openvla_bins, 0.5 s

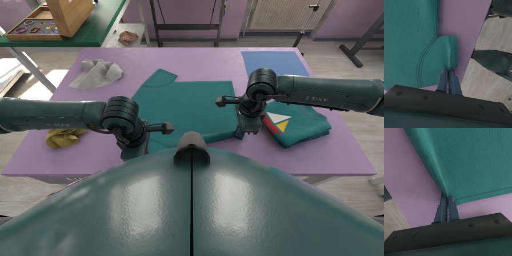R 163 12 545, 0 54 84, 0 -84 54, 5. L -144 88 492, -1 54 84, -1 84 -54, 5. Base. Head 0 57. Camera 1309, 0 -54 -84

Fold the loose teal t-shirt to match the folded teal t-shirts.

128 144 118 128 128 128 15 128 143 118 128 128 128 15 128 128 128 128 128
